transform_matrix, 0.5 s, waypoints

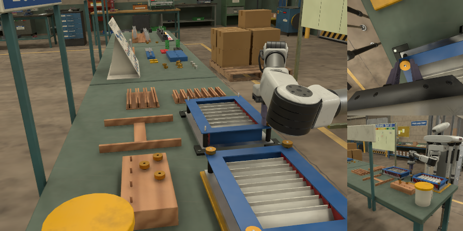R 472 -215 83, 1 1 -100, 100 -8 1, 26. Base. Camera 897 719 488, -11 -93 -36, -99 13 -3
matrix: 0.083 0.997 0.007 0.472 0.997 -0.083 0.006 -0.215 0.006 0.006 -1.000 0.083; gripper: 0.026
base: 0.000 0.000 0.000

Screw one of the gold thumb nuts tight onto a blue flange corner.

matrix: 0.078 0.997 0.006 0.472 0.997 -0.078 0.005 -0.215 0.006 0.005 -1.000 0.084; gripper: 0.041
